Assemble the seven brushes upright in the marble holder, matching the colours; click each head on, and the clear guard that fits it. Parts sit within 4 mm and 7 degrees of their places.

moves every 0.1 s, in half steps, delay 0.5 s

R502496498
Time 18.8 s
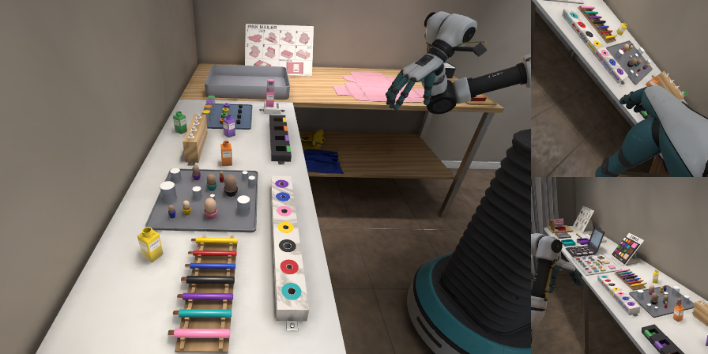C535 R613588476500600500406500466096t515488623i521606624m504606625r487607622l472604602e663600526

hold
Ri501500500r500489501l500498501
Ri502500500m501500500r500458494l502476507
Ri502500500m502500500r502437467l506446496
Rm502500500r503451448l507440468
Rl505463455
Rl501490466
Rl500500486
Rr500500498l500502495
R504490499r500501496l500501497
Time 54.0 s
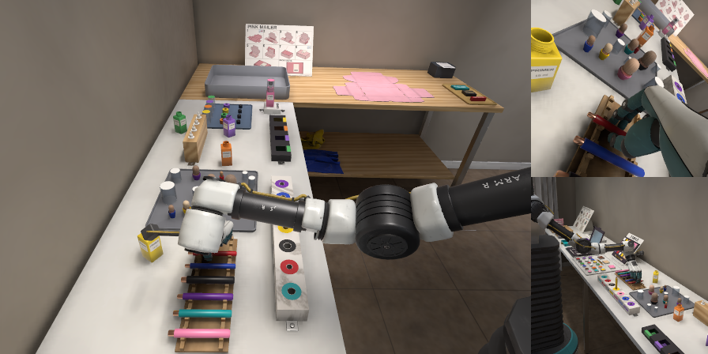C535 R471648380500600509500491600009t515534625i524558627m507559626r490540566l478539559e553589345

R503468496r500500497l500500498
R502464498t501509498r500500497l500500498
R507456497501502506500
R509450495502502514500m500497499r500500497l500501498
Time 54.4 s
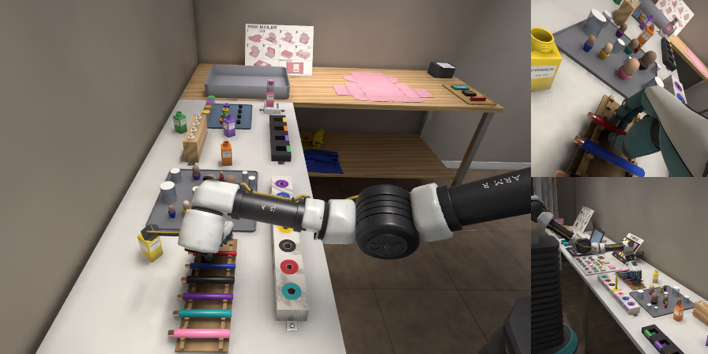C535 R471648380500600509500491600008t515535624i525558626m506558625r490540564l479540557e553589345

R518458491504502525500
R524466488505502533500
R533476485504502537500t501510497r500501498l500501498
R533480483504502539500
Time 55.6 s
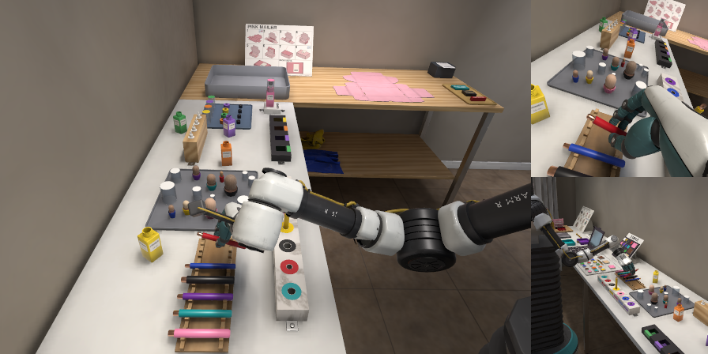C535 R481632375455588514507488599008t515534624i524557626m506558625r490542556l478542551e583608353

R551486486500496540500
R551484488500496540500
R553484488498496538500
R552484490498494538500
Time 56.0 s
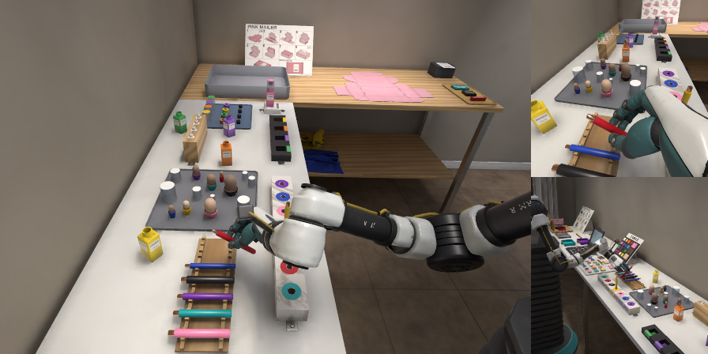C535 R489629372432572514509489599008t515534624i524557626m506558625r490543556l478542551e599612357

R554486490498494538500
R552486492496494538500
R554488492496492540500
R554490494496490538500
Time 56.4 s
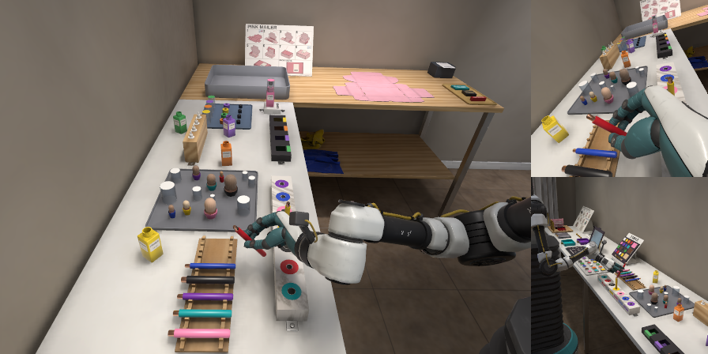C535 R497626370416553513510492599008t515534624i524557626m506558625r490543556l478542551e612612360

R552502494494490536500
R543512495495492532500
R529524497497496520500
R515528496498498510500t503510497
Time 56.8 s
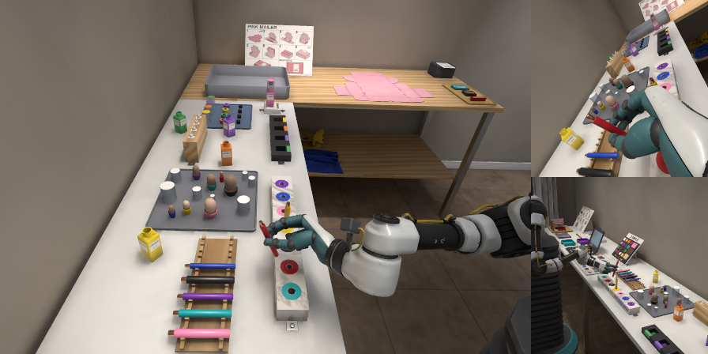C535 R508622369405529508507497600008t515534624i524557626m506558625r490543556l478542551e628609363

R504520499
R500508498500500502500
hold
hold
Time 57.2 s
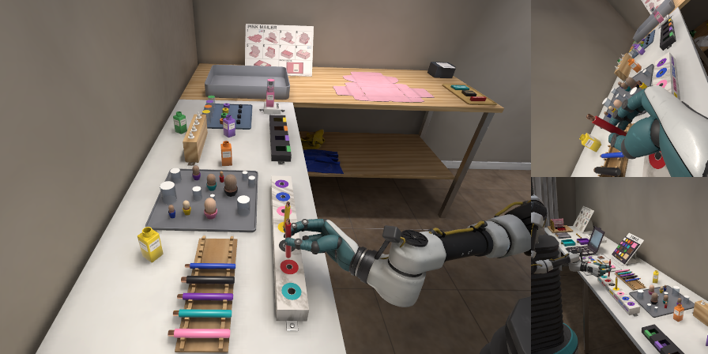C535 R519622367400503500500502600008t515534624i524557626m506558625r490543556l478542551e643607360

hold
hold
R498498500
R494500499
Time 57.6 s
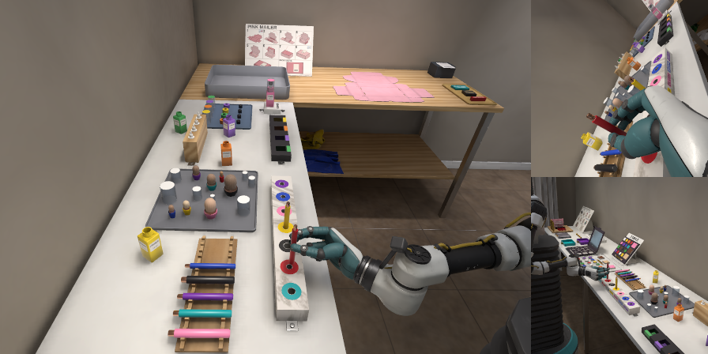C535 R520626367400500499499502600008t515535624i524557626m506558625r490543556l478542551e644608357

hold
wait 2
R498508500
R498516500
R498520500
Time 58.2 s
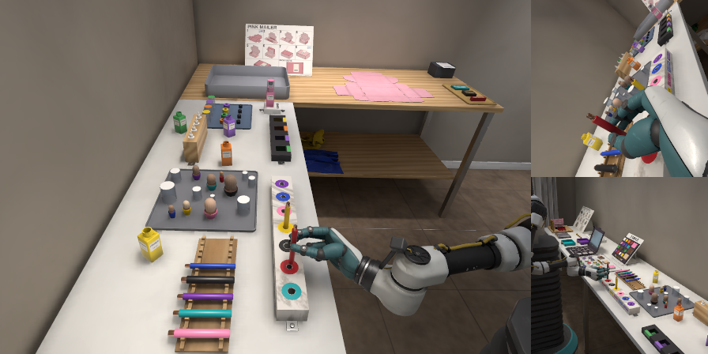C535 R520626367400500499499503600008t515535624i524557626m506558625r490543556l478542551e643608356

R498518498
hold
R498502498
hold
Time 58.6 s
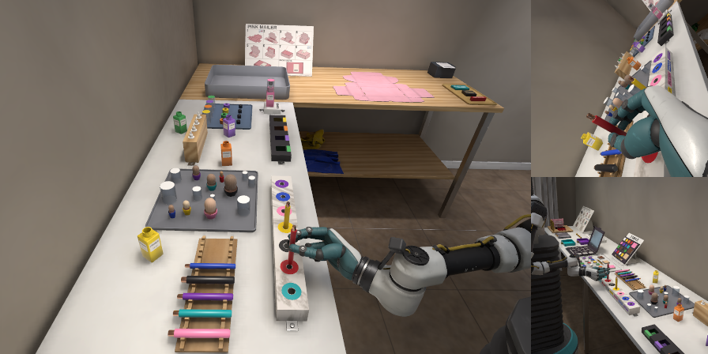C535 R520627368400500499499502600008t515535624i524557626m506558625r490543556l478542551e643609355

hold
hold
R498506498
R498514498
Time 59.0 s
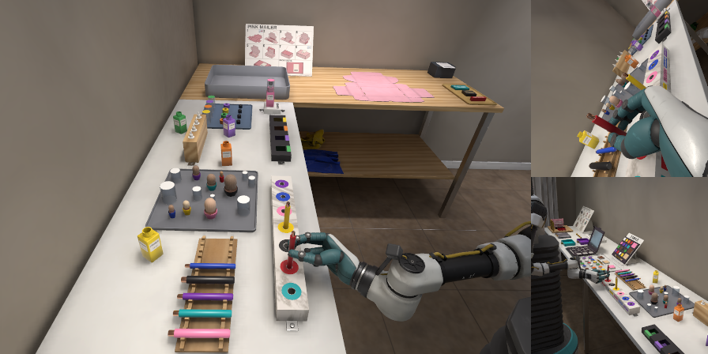C535 R520631368400500499499502600008t515535624i524557626m506558625r490543556l478542551e643610353

R498520498t501510497i499495499
R498522498
R500522498
R500518498
R500510498
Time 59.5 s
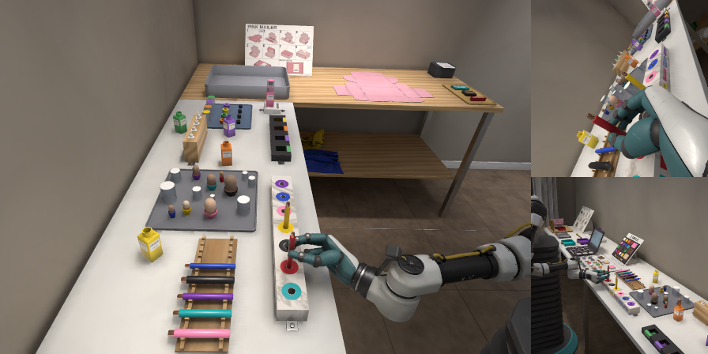C535 R519632368400500499499503600008t515535624i524557626m506558625r490543556l478542551e643611352

hold
hold
hold
Rt501505499i500497499m500498500
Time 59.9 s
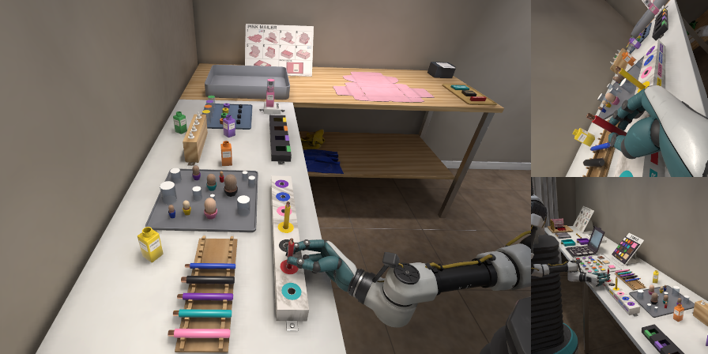C535 R520636368400500499499503600008t515535624i524557626m506558625r490543556l478542551e642612349

Rt499500500i500499500m500499500
Rt500498500i500502500m500502500
Rt500496500i500504500m500505500
Rt500494499i500511499m500508499r500499502l500499501
Rt500495500i499508499m500505500r501497504l501498505
Rt500498500i499504499m500502500r500498508l500499503
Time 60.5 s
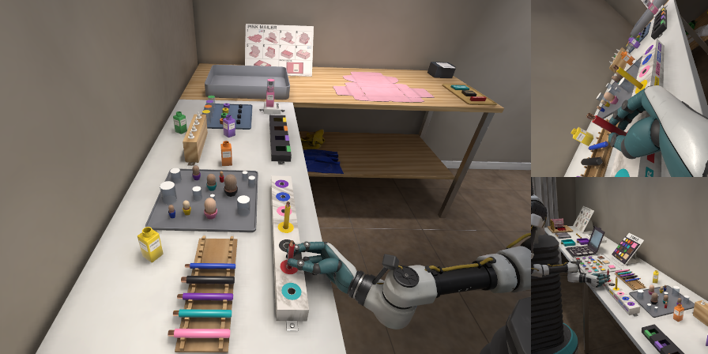C535 R520637368400500499499503600008t515534624i524557626m506558626r490543556l478542551e642613348

Rr500499507l501498503
R504492499i500499500r500500506l501498503
R514480498r500500507
R526462500500500498500r500501504l500500502
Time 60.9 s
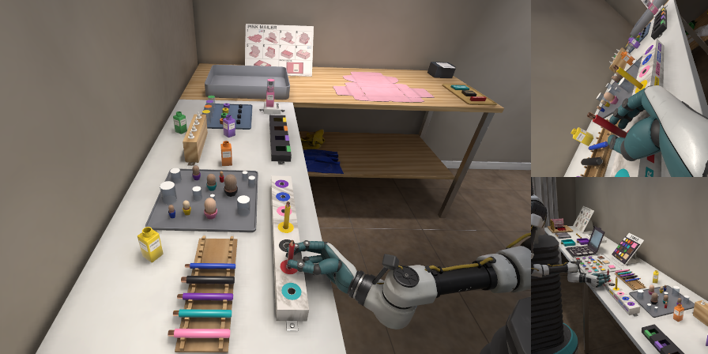C535 R520637368400500499499503600021t515529624i524564626m506565625r490542557l478541552e642612348

R536446502501504492500r500501500
R530434501503508484500r500500498l500500501
R510428500504512476500r500500498l500500501
R486434496505514470500l500500501
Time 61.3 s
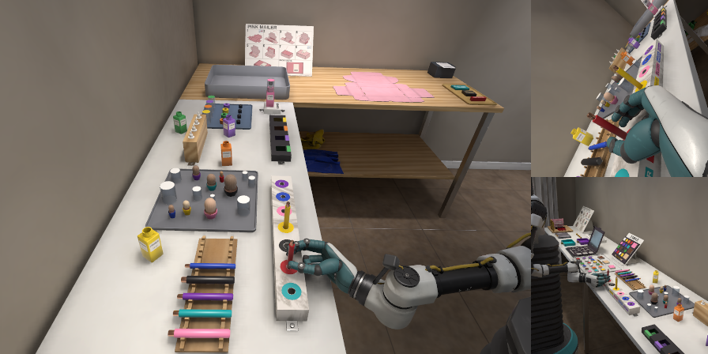C535 R520637368400500500500503600023t515528624i523566625m506565625r490540565l479539556e643612348

R466446495505514466500
R450460494504514464500
R440470492504512464500
R436478494502508462500
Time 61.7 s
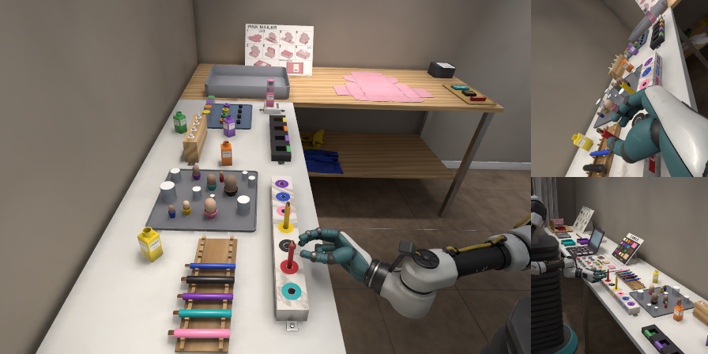C535 R527626368400508503503501600023t515528624i523566625m506565625r490540567l479539558e647603363

R434484497502506462500
R433490499500506462500
R434496497500504464500
R436500498498502463500
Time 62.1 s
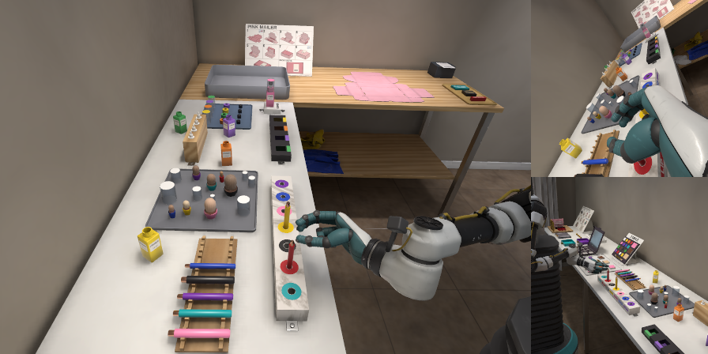C535 R520617368406530514513496599023t515528624i523566625m506565625r490540566l478539559e633605368

R438504498496500461500
R439508500496498461500
R439510500496498463500
R443512501494498463500
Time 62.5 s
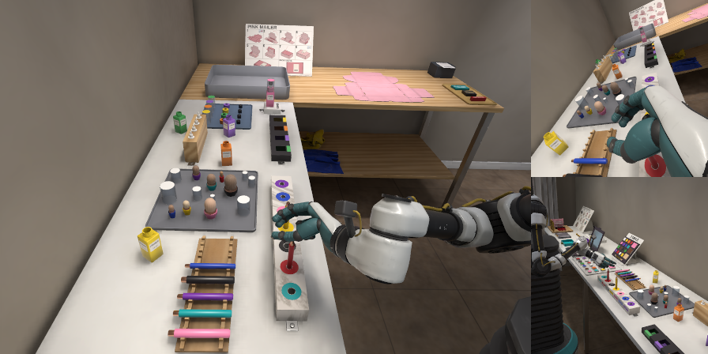C535 R507616368418554518516492598023t515528624i523566625m506565625r490540566l478539559e613611362

R447512502494498463500
R449512502492496462500
R451514502492496464500
R455516503492496464500
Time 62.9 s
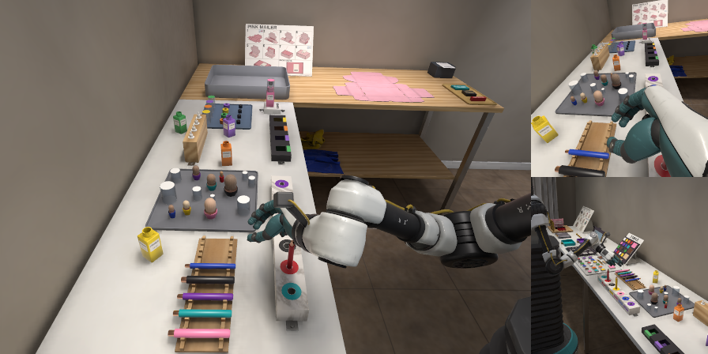C535 R495618368436575517514489599023t515528624i523566625m506565625r490540566l478539559e594611356

R457518503494494465500
R459520504492494464500
R461526506492494464500
R467534505491494468500
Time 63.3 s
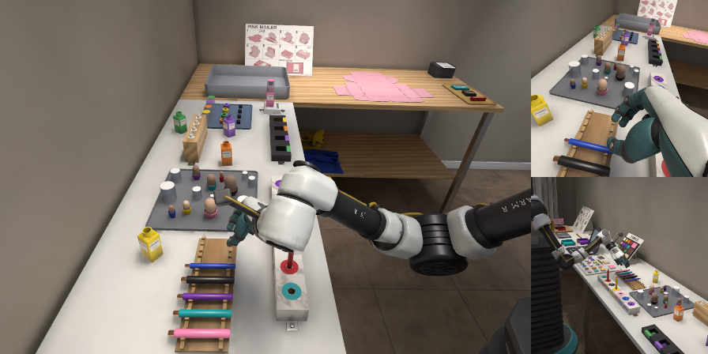C535 R484622369458590512509491599023t515528624i523566625m506565625r490540566l478539559e577607350

R473544504494494475500
R484544501495496481500
R494540499498498489500
R500526498
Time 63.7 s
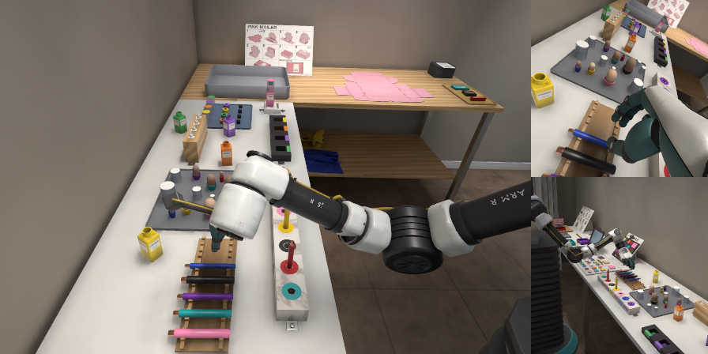C535 R476627370482598505504496600023t515528624i523566625m506565625r490540566l478539559e562598346

R502512498500500500500
hold
R502496498
hold
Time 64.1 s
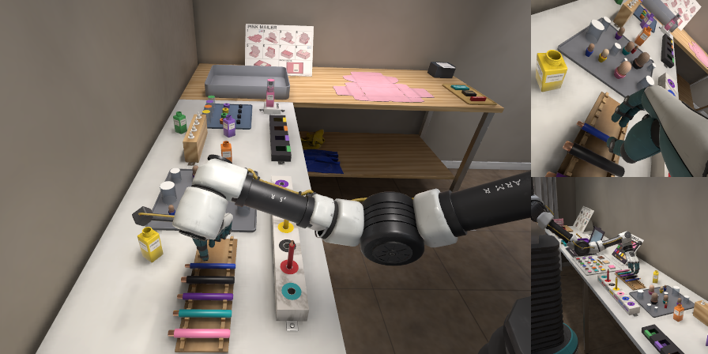C535 R471637370500600500500500600023t515528624i523566625m506565625r490540566l478539559e554590343

hold
hold
R504496499
R506494499
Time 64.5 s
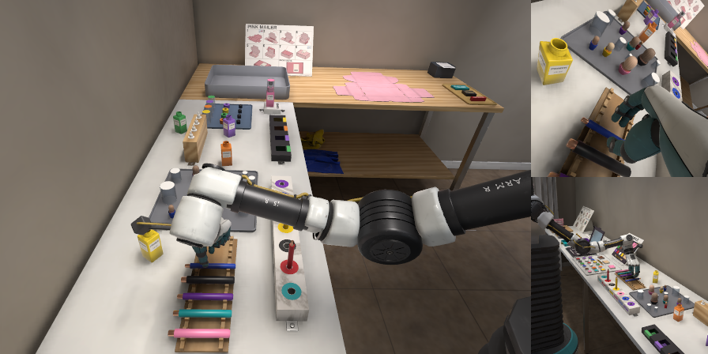C535 R471640370500600500500500600023t515528624i523566625m506565625r490540566l478539559e554590343

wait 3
R502518498
R500536498
R502540498
R500528498
R502516498
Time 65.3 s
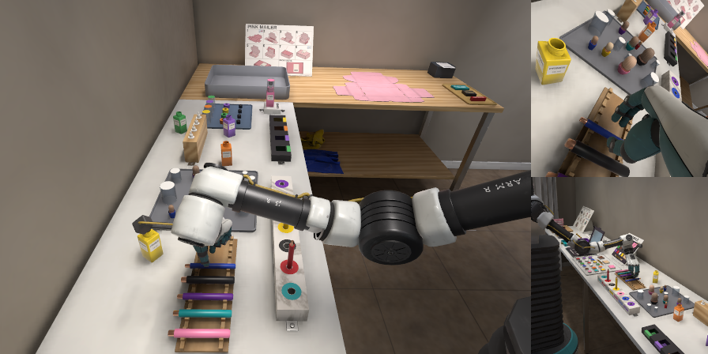C535 R472639371500600500500500600023t515528624i523566625m506565625r490540566l478539559e554591344

hold
hold
hold
Rt500505500i500495500m500495500
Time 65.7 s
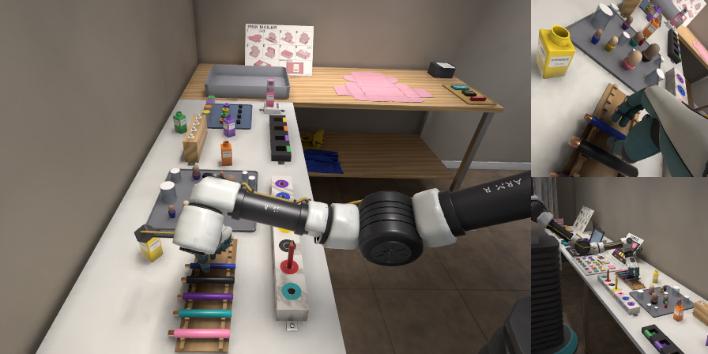C535 R472646371501600500500500600023t515528624i523566625m506565625r490540566l478539559e554591343

hold
Rt500505500i500495500m500495500
Rt500504500i500495500m500495500
Rt500504500i500495500m500495500
Rt500499500i500494500m500499500
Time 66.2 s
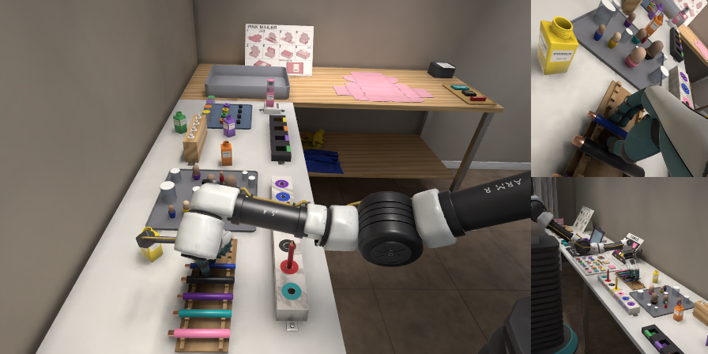C535 R472648371500600500500500600022t515528624i523565625m506565625r490540566l478539559e554591342

Rt501504499i500498499m500498499
Rt501509497i499497498m500496497r500500497l501501498
Rt501511497i499497498
Rt501511497i499495498m500495498r500500497l501501497
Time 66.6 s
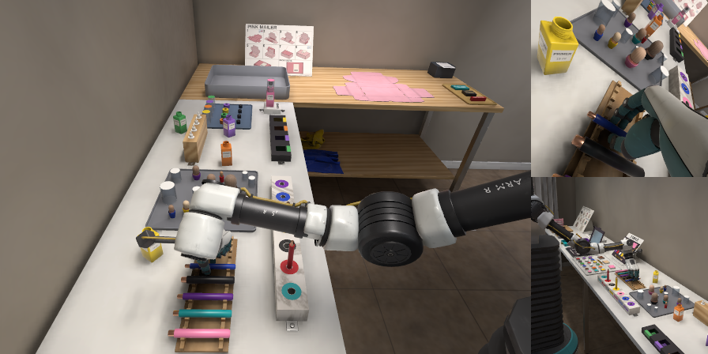C535 R472648371500600500500500600011t515533625i523559626m506559626r490540566l478539559e554591342

R502490498t501510497r500500497
R502482498r500500497l500500498
R502472498r500500497l500500498
R502466498
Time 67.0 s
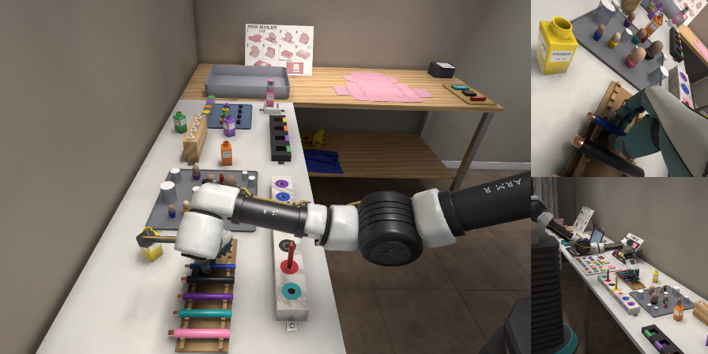C535 R472648371500600500500500600009t515534624i524558625m506558625r490540565l479539558e554591342

R506456503501500504500r500500497l500501498
R508444513506502513500
R514442525510506524500
R521450534513508531500r500501498l500501498
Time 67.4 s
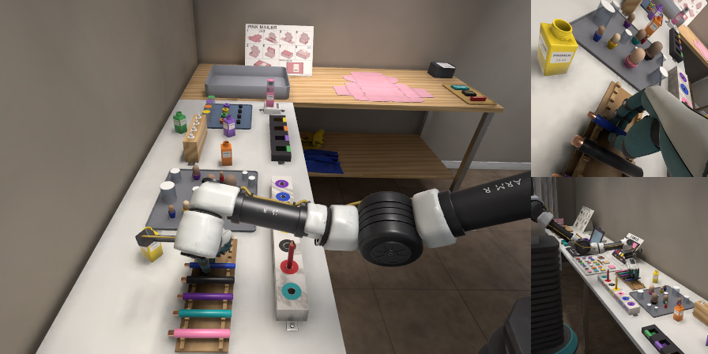C535 R471647371500600500500500600008t515535624i524558625m507558625r490540562l479540555e554591343

R526462539517508535500
R526470541516506537500
R528474539516506537500r499502499
R532476540516506537500
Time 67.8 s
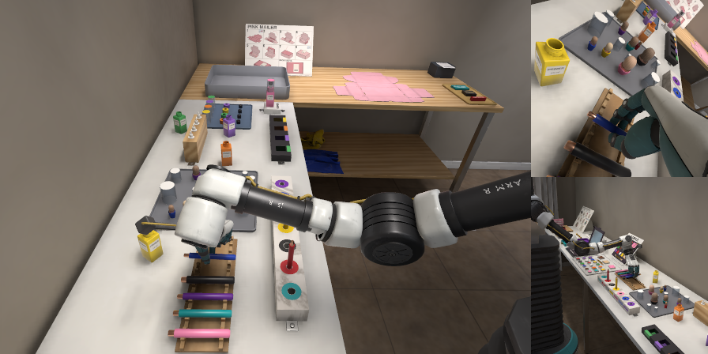C535 R472637373494600503501497600008t515535624i524558625m507558625r490540558l479541553e558594346

R534478540516506537500
R536478540514506537500
R538478543514504539500
R540478543512502538500
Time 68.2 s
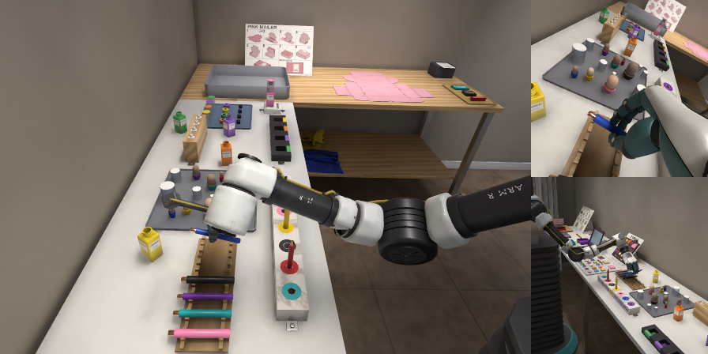C535 R476630381470594514508488599008t515535624i524558625m507558625r490541557l478542551e571602353

R543478545512502538500
R547476548512502538500
R549478550508500540500
R552478553506498539500
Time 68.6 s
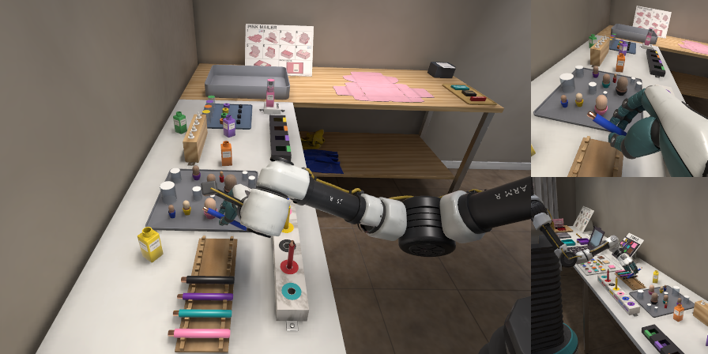C535 R481626389450583524515481597008t515535624i524558625m507558625r490543556l478542551e582604360

R552482553504496539500
R553486551502494537500
R551490549498494536500
R549494546497492534500
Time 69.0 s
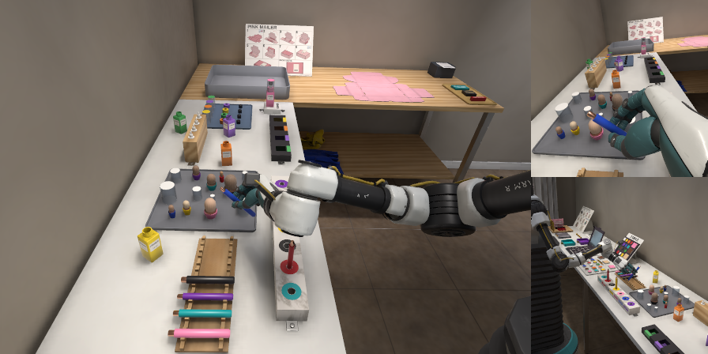C535 R489621399430564531522478595008t515535624i524558625m507558625r490543556l478542551e597602371

R545498546495492532500
R546502544495492530500
R545504546493492529500
R546508544493490529500
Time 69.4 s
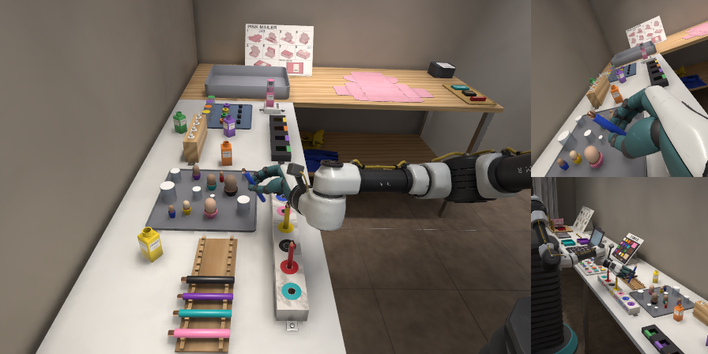C535 R498618410414542530524482595008t515535624i524558625m507558625r490543556l478542551e611592385

R546516544492488527500
R544526540492488525500
R533532532493492519500
R519536517496496512500
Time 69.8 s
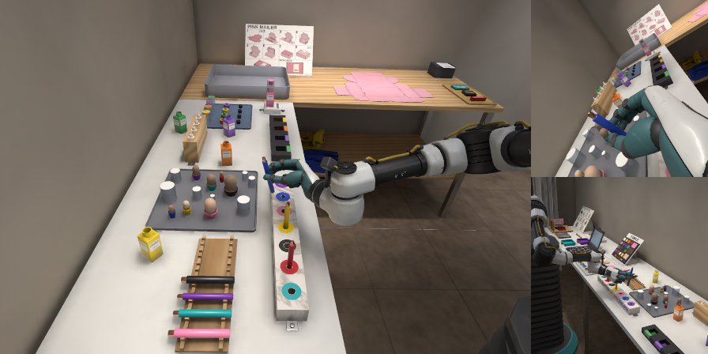C535 R509617421405520522521492597008t515535624i524558625m507558625r490543556l478542551e621576395

R509528506497498506500
R504514499
hold
hold
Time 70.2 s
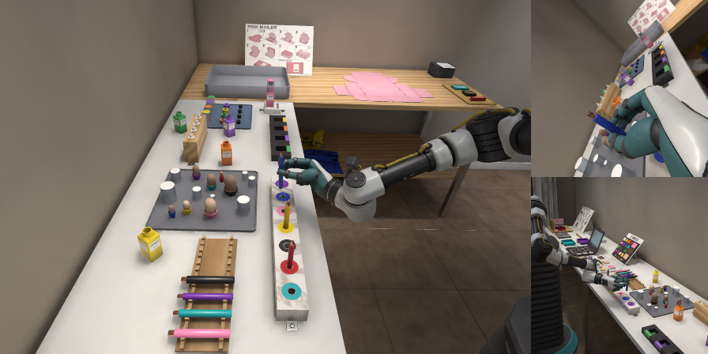C535 R518621430401503514514501599008t515535624i524558625m507558625r490543556l478542551e625575395

hold
hold
R496496497
hold
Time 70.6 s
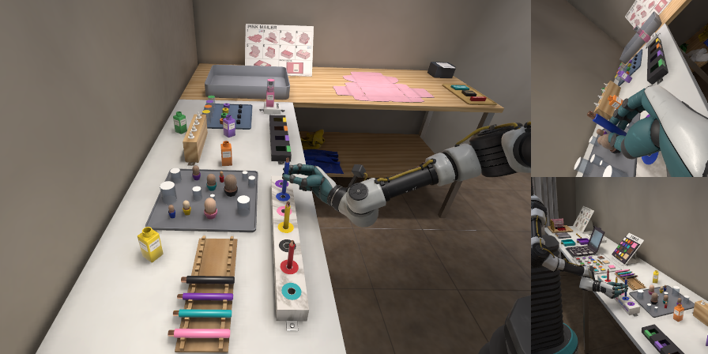C535 R520626431401500512512503599008t515535624i524558625m507558625r490543556l478542551e627580392

R496498497
hold
hold
R500496498
R500498498
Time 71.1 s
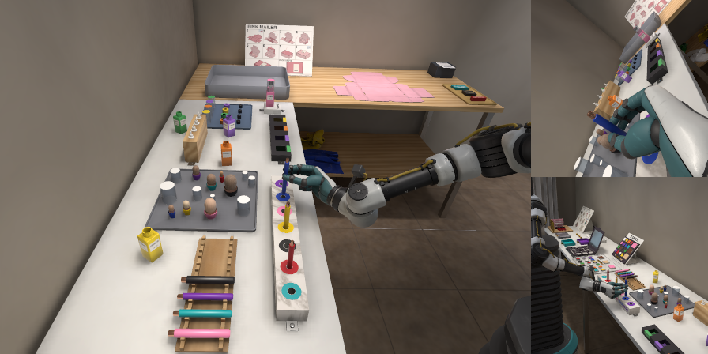C535 R519626431401500512512503599008t515535624i524558625m507558625r490543556l478542551e627580392

R500506498502500498500
R498514500505500497500
R498518500
R498518498
R500510498500500498500
hold
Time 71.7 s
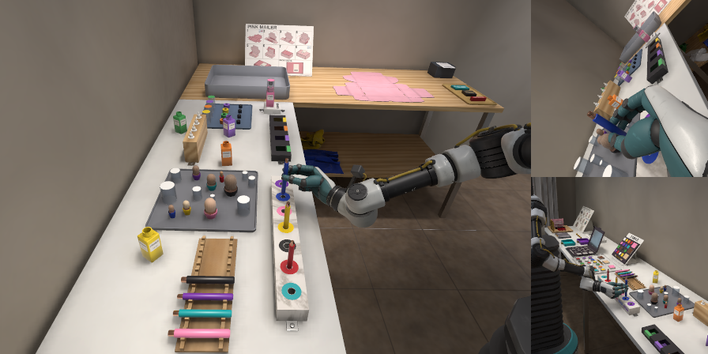C535 R519626431401500512512503599008t515535624i524558625m507558625r490543556l478542551e627582392

hold
hold
R500504498
R500514498
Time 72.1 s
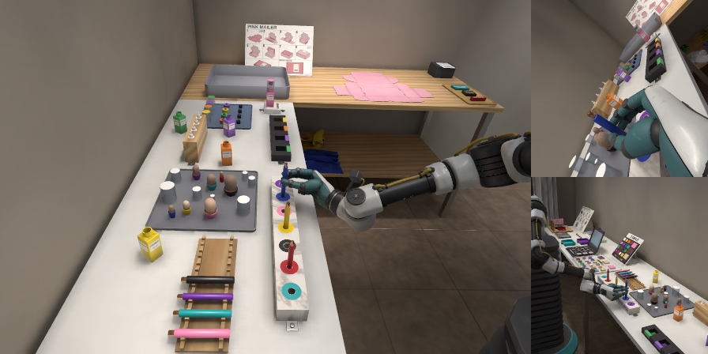C535 R519631432401501512512501599008t515535624i524558625m507558625r490543556l478542551e627586389

R500522498
R500522498
R499520496
R498516498
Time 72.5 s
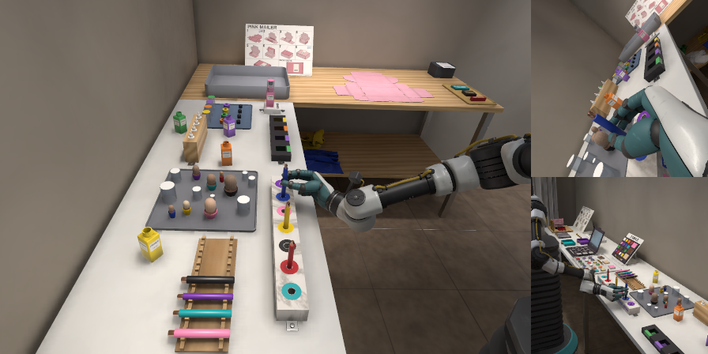C535 R519631432401502512512501599008t515535624i524558625m507558625r490543556l478542551e627586388

R500510498
hold
hold
Rt501507498i500497499m499496498
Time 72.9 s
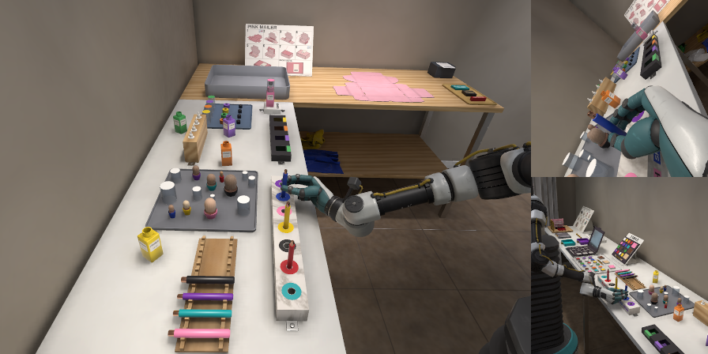C535 R519636432401502512512501599008t515535624i524558625m507558625r490543556l478542551e626591385

Rt500502500i500499500m500499500
Rt500499500i500501500m500501500
Rt500497500i500503500m500503500
Rt500495500i500505500m500505500
Rt500492500i500508500m500509500r500500503l500498504
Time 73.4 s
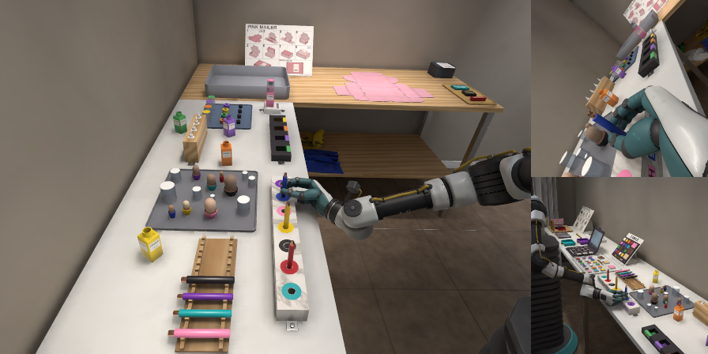C535 R519638432401502512512501599008t515534624i524558625m507558625r490543556l478542551e626593383

Rt500495500m500506500r500499504l500499503
Rr500498507l501498506
Rr500499504l501499504
Rr500501503l500500503
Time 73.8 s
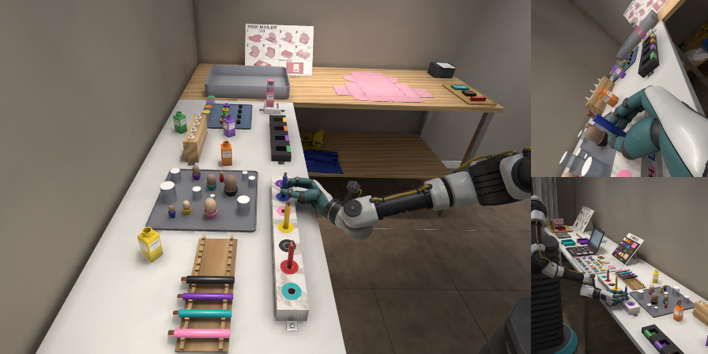C535 R519638432401502512512501599013t515532625i524560625m506560626r490543556l478542551e626593383

R500494498r500500502l500500502
R513484496r500500502
R525468494
R534448491505506497500r500499501l501500501
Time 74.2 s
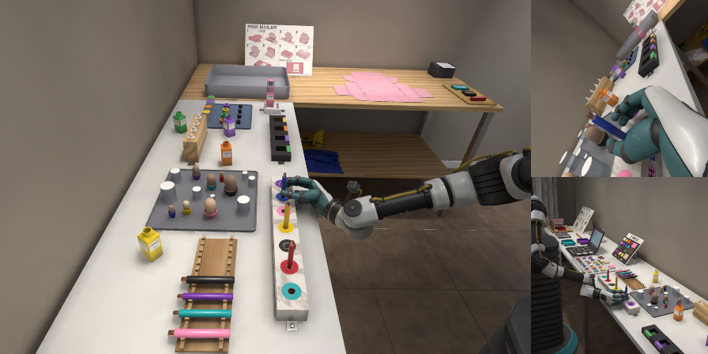C535 R519638432401502512512501599026t515526625i524567625m507567626r490541562l478539556e626593383

R531434483507510493500
R513426468510516485500r500499501
R491426454514522478500
R468438448512522474500
